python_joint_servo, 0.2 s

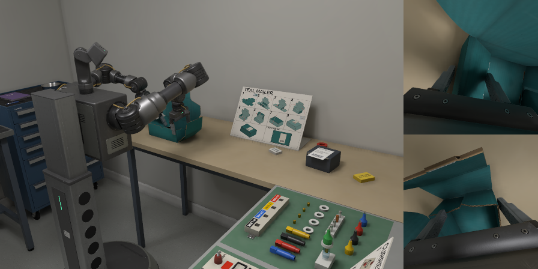R joints 113 17 -114 104 -64 7 91, 549 -118 925, 18 6 -98, -98 10 -17, 110. L joints 103 19 -107 105 -61 -16 -6, 590 80 901, 43 -19 -88, -4 -98 19, 66. Torso joints 660. Base. Camera -850 -1339 1607, 74 57 -37, 60 -80 -3
right.servo_j([1.968, 0.298, -1.995, 1.807, -1.115, 0.127, 1.597])
right.gripper.move(0.110)
left.servo_j([1.790, 0.335, -1.870, 1.830, -1.063, -0.285, -0.097])
left.gripper.move(0.066)
torso.move(0.660)
base.move(0.000, 0.000, 0.000)

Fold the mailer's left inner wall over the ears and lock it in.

right.servo_j([1.963, 0.295, -1.997, 1.782, -1.120, 0.166, 1.581])
left.servo_j([1.816, 0.262, -1.929, 1.798, -1.139, -0.278, -0.078])
